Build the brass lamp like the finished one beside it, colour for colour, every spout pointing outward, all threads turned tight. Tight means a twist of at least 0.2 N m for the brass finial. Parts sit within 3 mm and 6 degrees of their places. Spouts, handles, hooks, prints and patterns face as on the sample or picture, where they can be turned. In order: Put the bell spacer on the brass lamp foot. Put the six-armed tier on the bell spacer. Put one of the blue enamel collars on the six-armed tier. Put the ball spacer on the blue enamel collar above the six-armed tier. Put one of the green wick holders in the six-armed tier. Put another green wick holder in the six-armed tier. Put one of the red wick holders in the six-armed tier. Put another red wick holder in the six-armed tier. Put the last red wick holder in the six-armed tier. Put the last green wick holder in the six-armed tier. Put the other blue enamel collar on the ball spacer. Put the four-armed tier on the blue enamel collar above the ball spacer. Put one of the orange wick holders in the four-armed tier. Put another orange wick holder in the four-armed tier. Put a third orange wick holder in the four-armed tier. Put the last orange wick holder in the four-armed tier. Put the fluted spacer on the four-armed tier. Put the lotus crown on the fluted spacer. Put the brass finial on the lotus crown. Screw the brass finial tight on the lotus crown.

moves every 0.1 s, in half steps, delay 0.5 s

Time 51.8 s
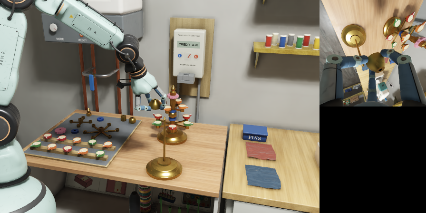C522 R492607505532590529566457561039t500480633i528513649m472514649e398508468

hold
hold
hold
hold
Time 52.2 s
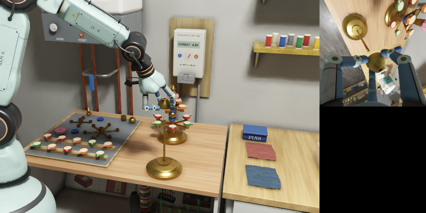C522 R499603498535589529570455555039t500480633i528513649m472514649e400508467

R498520499
R498542499501500498500
R500546500501500496500
R501536498
R499524497
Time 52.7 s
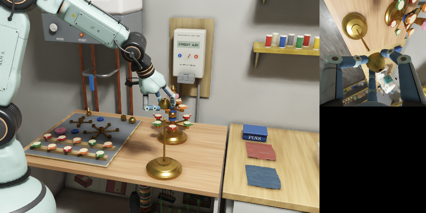C522 R499603498536589528570454554039t500480633i528513649m472514649e400508467

R498514499
hold
hold
hold
